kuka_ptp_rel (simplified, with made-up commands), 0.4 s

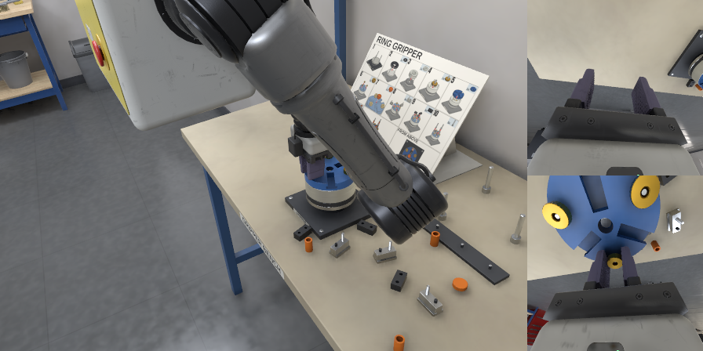R joints 30 14 -80 110 33 -100 89, 274 28 135, 0 0 -100, -7 -100 0, 22. L joints 48 74 -79 124 64 -73 50, 350 358 229, 0 0 -100, -6 -100 0, 60. Torso joints 598. Base. Camera -141 -662 698, 32 75 -58, 88 -46 -11

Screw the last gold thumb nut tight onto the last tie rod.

R: PTP_REL {A1 -11.02, A2 -3.24, A3 11.54, A4 0.15, A5 -10.51, A6 -5.54, A7 33.95}
R: GRIP(0.0)
